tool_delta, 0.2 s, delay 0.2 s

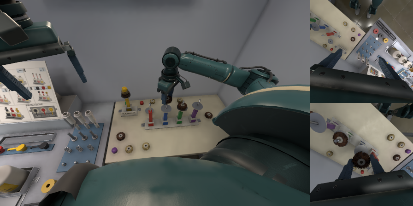R 61 398 399, 0 100 0, -59 0 -81, 49. L -242 174 223, 0 100 0, -85 0 -52, 110. Base. Head -31 47. Camera 622, 0 73 68, 100 0 0

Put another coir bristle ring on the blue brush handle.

R501500509500500500487 L500500500 B500500500
